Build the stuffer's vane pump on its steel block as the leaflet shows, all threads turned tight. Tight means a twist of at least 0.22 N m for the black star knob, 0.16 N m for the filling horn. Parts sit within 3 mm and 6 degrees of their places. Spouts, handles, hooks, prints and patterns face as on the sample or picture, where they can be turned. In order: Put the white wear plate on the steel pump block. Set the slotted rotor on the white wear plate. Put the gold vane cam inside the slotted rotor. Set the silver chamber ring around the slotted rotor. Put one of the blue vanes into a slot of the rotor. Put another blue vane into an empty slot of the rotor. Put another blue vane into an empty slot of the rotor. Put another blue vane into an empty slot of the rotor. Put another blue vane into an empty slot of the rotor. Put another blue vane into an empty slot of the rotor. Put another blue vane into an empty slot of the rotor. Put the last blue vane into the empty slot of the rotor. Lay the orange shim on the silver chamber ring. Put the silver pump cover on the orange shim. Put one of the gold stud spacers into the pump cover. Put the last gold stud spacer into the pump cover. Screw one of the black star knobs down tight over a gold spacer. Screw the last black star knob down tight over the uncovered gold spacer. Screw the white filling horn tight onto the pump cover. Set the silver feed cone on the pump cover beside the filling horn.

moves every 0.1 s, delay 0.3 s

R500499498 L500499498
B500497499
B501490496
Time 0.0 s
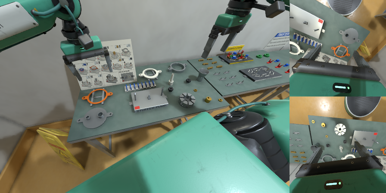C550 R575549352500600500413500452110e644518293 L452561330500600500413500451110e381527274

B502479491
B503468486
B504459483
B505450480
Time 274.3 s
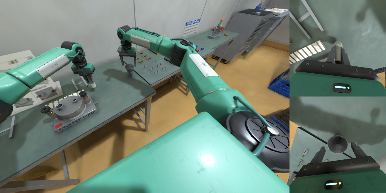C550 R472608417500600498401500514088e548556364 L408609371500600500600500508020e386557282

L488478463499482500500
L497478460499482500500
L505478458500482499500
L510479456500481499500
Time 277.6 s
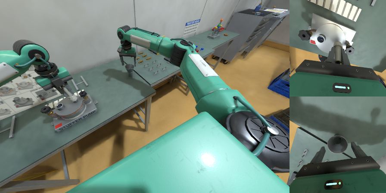C550 R472608417500600498401500514088e548556364 L404594331501600499567500574020e359551251

L500505499
L500505499
hold
L500499499
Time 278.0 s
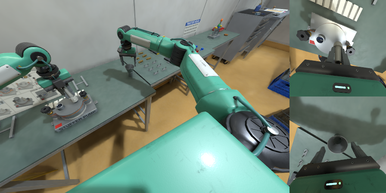C550 R472608417500600498401500514088e548556364 L404596331501600499567500574020e359552251

hold
hold
hold
hold
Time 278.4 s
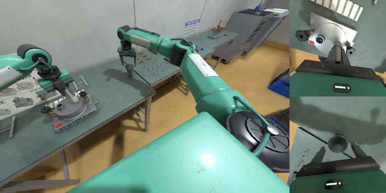C550 R472608417500600498401500514088e548556364 L404597331501600498567500574020e359553251

hold
L500499500501516501500
L500499500502534501500
L500499500502549501500
L500499500501556500500
L500499500501560500500
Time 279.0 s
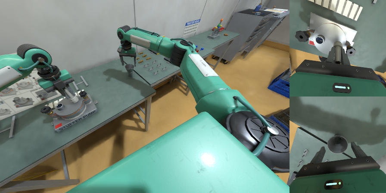C550 R472608417500600498401500514088e548556364 L404597331501600499572500569020e359553251

L501499500501561500500
L501499500501562499500
L501499500500562499500
L502499500500562499500
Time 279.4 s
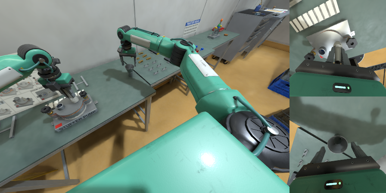C550 R472608417500600498401500514088e548556364 L404597331500600500600500500020e359554251

L502499500500561500500e501500502
L502499500500561500500
L502499499500562499500
L502499499500562499500
